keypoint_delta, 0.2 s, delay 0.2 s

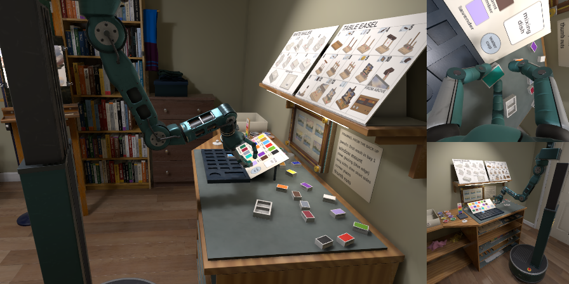R 158 431 1033, 61 79 5, 52 -36 -78, 34, tips 0 -22 152, 26 15 152, -20 12 154. Base. Camera 1361, 1 32 95, 100 -3 0

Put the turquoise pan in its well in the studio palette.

R429490578494493522483514543t500507497i500500500m510494496 B500500500
